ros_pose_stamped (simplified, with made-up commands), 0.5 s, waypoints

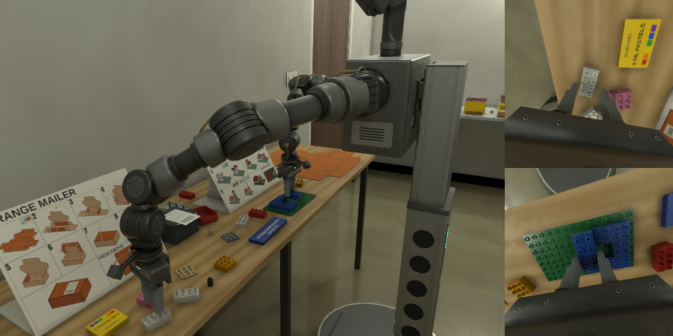R 397 -9 55, 0 0 -100, 3 100 0, 30. L 373 755 58, 0 0 -100, 96 -27 0, 40. Base. Camera -220 1250 633, 50 -80 -32, -85 -52 -3
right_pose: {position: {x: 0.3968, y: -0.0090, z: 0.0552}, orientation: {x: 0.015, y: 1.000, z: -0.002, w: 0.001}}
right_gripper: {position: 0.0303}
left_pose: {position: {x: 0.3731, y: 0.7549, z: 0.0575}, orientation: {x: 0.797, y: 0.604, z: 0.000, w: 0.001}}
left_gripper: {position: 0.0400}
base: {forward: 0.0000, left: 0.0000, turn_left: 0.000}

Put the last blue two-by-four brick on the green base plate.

right_pose: {position: {x: 0.3962, y: -0.0098, z: 0.0488}, orientation: {x: 0.014, y: 1.000, z: -0.002, w: 0.001}}
right_gripper: {position: 0.0000}
left_pose: {position: {x: 0.3729, y: 0.7550, z: 0.0575}, orientation: {x: 0.797, y: 0.604, z: 0.000, w: 0.001}}
base: {forward: 0.0002, left: 0.0000, turn_left: 0.000}
